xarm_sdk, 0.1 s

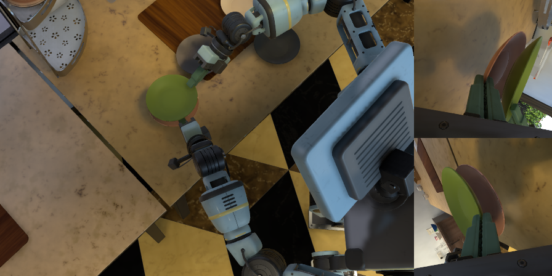R 594 -365 885, 61 53 -59, -48 -34 -81, 2. L 619 -252 849, 38 -73 -57, 26 -51 82, 2. Camera 518 232 2097, 2 -33 -94, -100 -2 -2
right.set_servo_cartesian([593.6, -365.0, 885.5, -125.9, 2.4, -50.9])
right.set_gripper_position(15)
left.set_servo_cartesian([618.9, -252.4, 848.9, 124.7, -0.1, 27.5])
left.set_gripper_position(14)

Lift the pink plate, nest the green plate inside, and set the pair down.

right.set_servo_cartesian([592.5, -366.5, 875.6, -126.6, 3.9, -50.9])
right.set_gripper_position(4)
left.set_servo_cartesian([618.8, -252.5, 849.1, 124.7, -0.1, 27.5])
left.set_gripper_position(0)
